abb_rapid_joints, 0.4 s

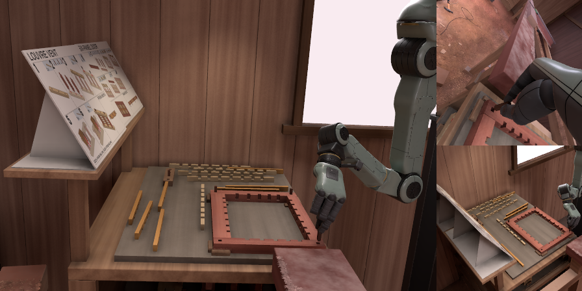R joints -18 -9 136 32 -94 -59, 391 220 99, 26 5 -96, 10 99 8, 0, tips 20 45 148, 22 68 150, 8 54 76, -14 52 67. Torso joints 612. Base. Camera 764 1267 592, -8 -96 -26, -100 7 5
MoveAbsJ [-18.0,-8.8,136.2,31.8,-94.4,-58.8], vmax, fine, tool0;
g_MoveTo 0.0;
Set_thumb [19.6,45.1,148.4];
Set_index [21.6,68.2,149.9];
Set_middle [8.4,54.1,76.1];
Set_ring [-13.5,52.0,67.2];
Set_torso [611.8];
Set_base [0.0,0.0,0.0];

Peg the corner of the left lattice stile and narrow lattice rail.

MoveAbsJ [-17.5,-9.8,134.7,32.4,-92.4,-60.6], vmax, fine, tool0;
g_MoveTo 0.5;
Set_thumb [20.7,54.7,145.4];
Set_index [22.8,59.0,146.9];
Set_middle [8.4,53.2,76.4];
Set_ring [-13.5,52.1,67.2];
Set_base [0.1,0.0,0.0];
